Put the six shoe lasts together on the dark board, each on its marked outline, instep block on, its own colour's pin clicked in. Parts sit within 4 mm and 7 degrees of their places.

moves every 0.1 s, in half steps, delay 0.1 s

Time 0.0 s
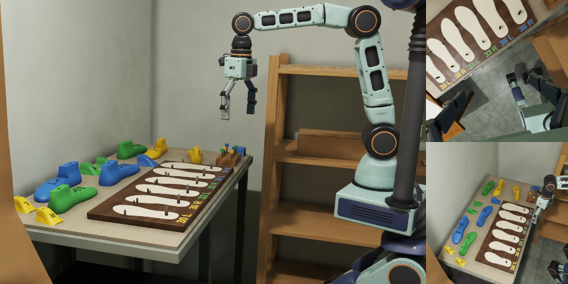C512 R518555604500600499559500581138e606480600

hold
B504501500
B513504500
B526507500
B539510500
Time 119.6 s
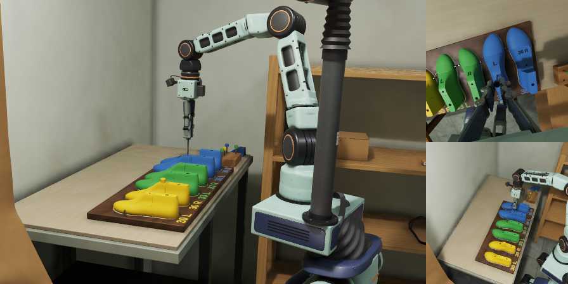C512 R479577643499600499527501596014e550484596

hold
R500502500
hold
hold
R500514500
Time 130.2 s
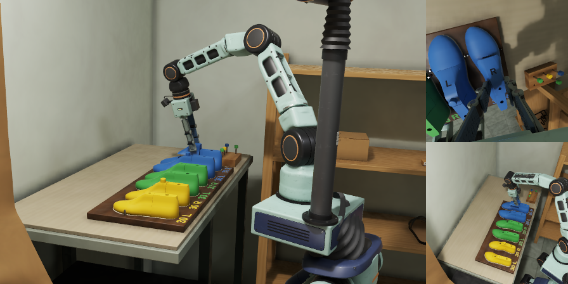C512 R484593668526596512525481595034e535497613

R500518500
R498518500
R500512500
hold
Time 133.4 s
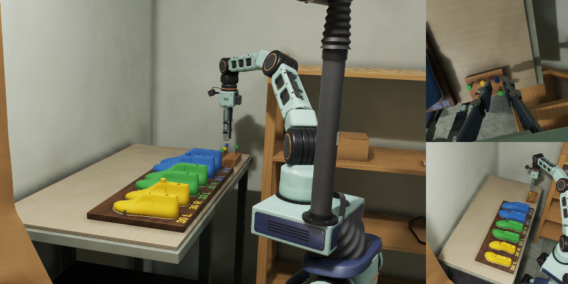C512 R517594717500600500527500596027e554517638

R500526500500500500473
R500514500
R498508500
hold
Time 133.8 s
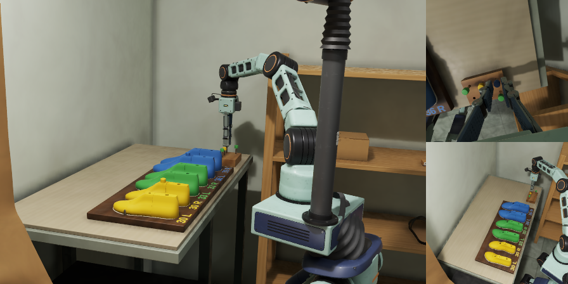C512 R517599717500600500527500596016e554518639

hold
R500500500
R500496500
R500480500
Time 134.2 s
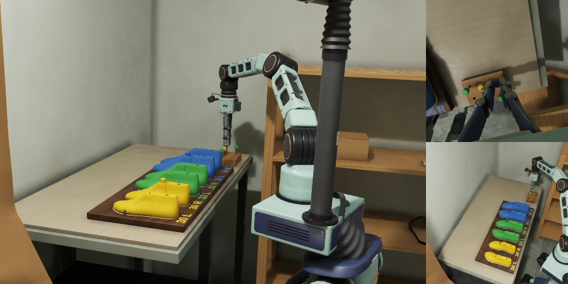C512 R517599717500600500527500596014e554518639

R498456498
R493428487e499484488
R484410473e498472480
R467420441
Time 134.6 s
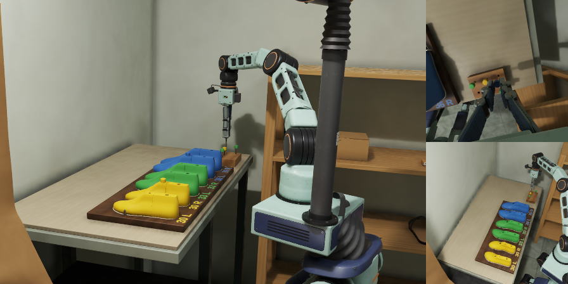C512 R515588716500600500527500596014e554516637

R447444413
R436466398
R435476392
R435482392
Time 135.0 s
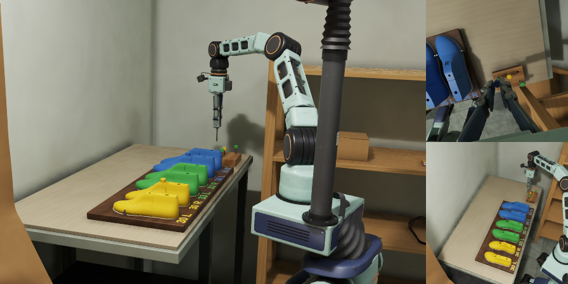C512 R504576697500600501527499596014e553502625

R436484396
R442488405
R451490418e495478465
R465492443
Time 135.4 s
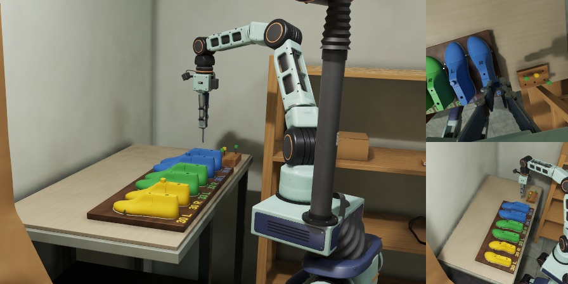C512 R490573675500600501528499596014e551493612

R479494466
R491498485
hold
hold
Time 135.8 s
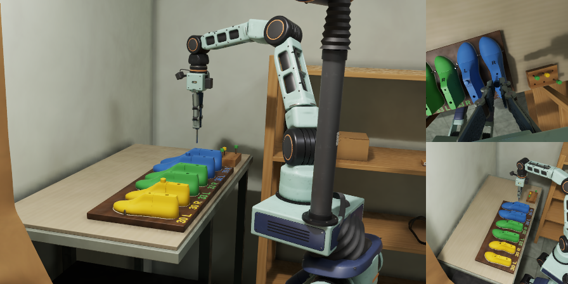C512 R486572668500600500528500596014e550490609

hold
R498510502
R498520502
R500522500502500498500
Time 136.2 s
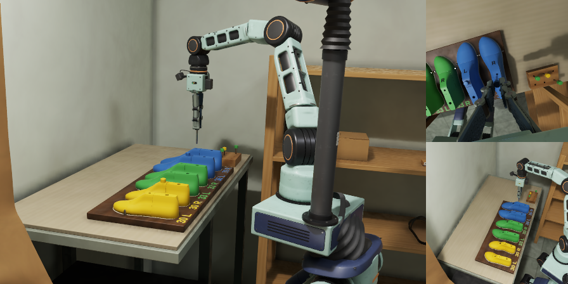C512 R486574668500600500528500596014e550491609

R500520500
R498516500500500500500
R500514500
R500508500
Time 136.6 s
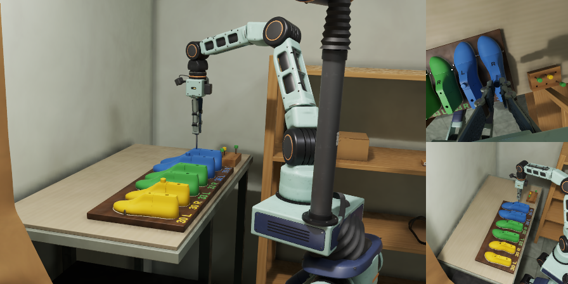C512 R486578668501600500528499596014e549491610

hold
hold
R500514500
R500530500
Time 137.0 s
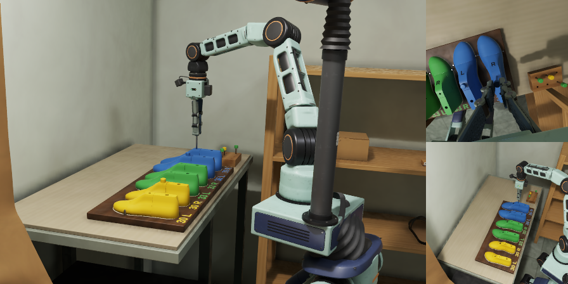C512 R486579668501600500528499596014e549491610

R500534502
R500530500
R500528500
R500530500
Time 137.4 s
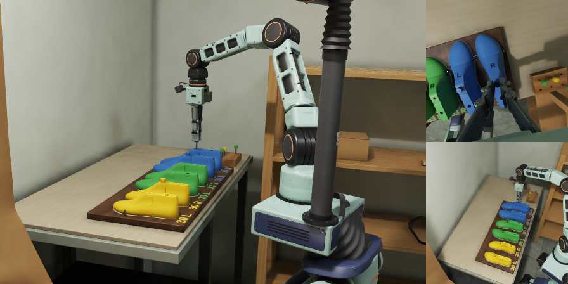C512 R486585668501600501528499596014e549492611

R500536500
R502544500
R500534500
R500528500
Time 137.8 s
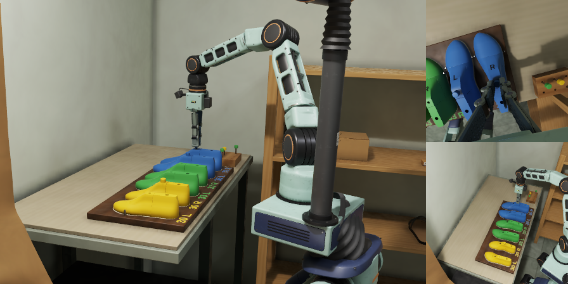C512 R486590668500600501528499596014e548493613

R500522500
hold
hold
R500508500
R500500500
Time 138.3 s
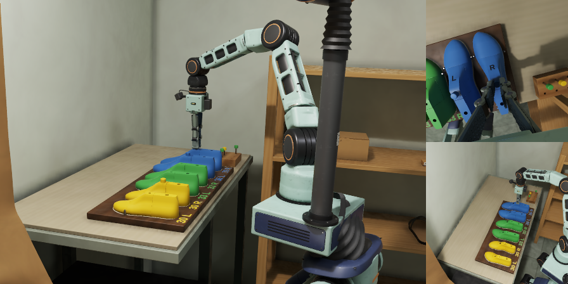C512 R486591668500600501528499596014e548494613

R500498500
hold
hold
R500496500
R500494500
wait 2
